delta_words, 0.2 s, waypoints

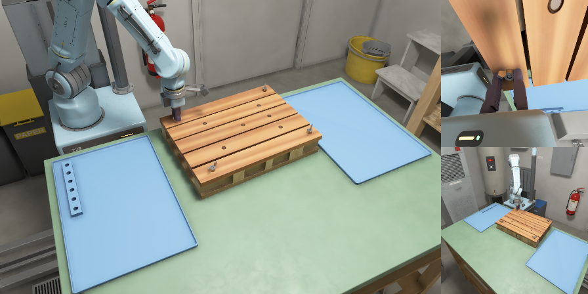R -137 729 901, 0 100 -1, 45 -1 -90, 20. Base. Camera 821, 0 69 72, 100 0 0

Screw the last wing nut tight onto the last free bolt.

R away 1 tipaway 1 open 9 B500501500
